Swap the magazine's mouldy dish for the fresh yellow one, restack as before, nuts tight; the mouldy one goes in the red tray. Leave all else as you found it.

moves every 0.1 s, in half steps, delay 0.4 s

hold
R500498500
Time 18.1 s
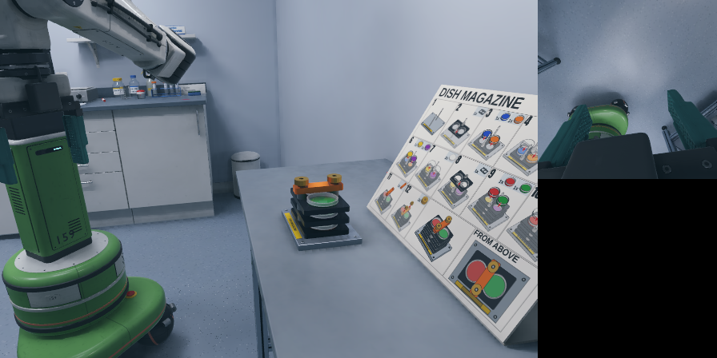C519 R420541374500600500450500413094e448501450

hold
Re503506497
Re504512496
Re503514494
R500496500e503512494
Re504514493
Re505518491
Re505520491
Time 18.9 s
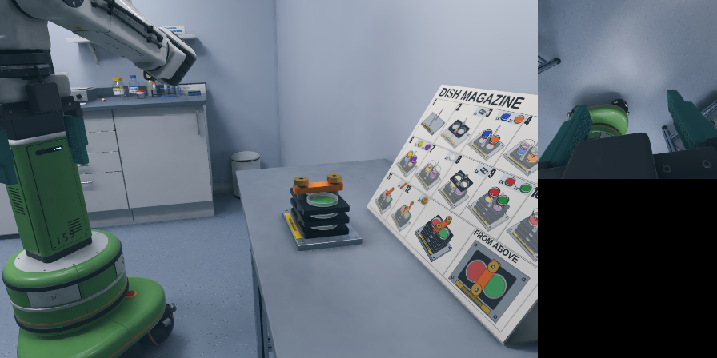C519 R420541374500600500450500413094e448503450

Re504520490
Re504520490
Re504520490
Re507516490
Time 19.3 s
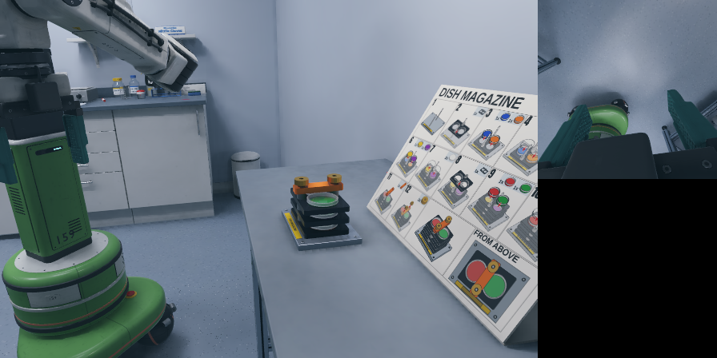C519 R420541374500600500450500413094e449506448

Re509512490
Re512506490
Re514504491
Re511504491
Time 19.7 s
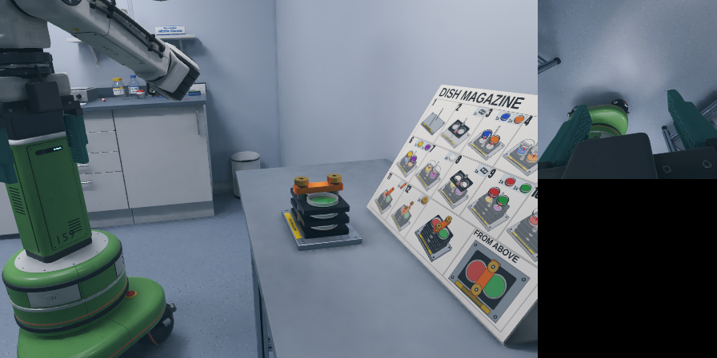C519 R420540374500600500450500413094e450510446

Re510506493
Re510506493
Re508504494
R500500500e507502495
